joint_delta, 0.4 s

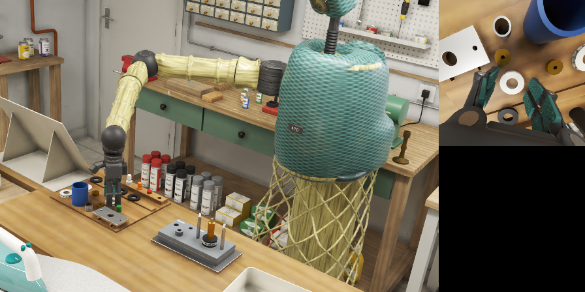R joints 90 59 72 99 -93 -73 -108, 741 -379 35, 0 0 -100, -52 -85 1, 60. Torso joints 691. Camera 1878 1053 1042, -70 -59 -39, -67 74 9

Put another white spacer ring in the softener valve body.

R497498496498497507500500
